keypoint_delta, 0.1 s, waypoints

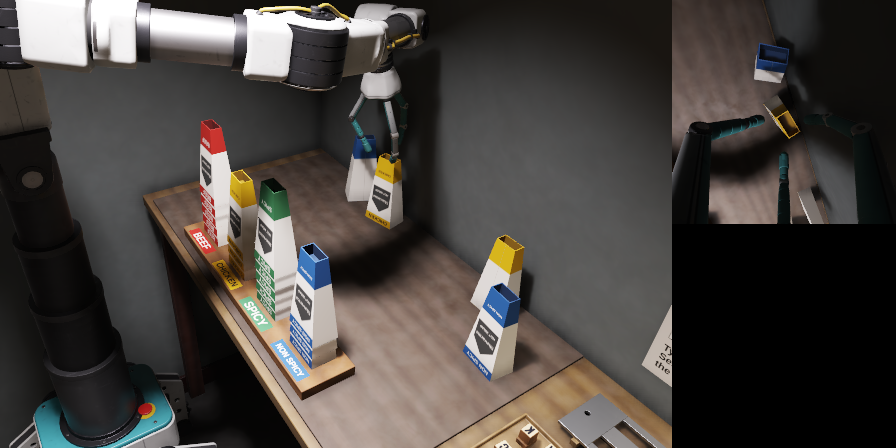R 135 612 1169, 16 98 11, 96 -13 -26, 68, tips 0 -40 199, 35 21 199, -35 20 200. Base. Camera 1616, 2 58 82, 100 -3 0

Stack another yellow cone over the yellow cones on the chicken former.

R505502503497500503505498501t500500500i501500500m500500500 B500500500
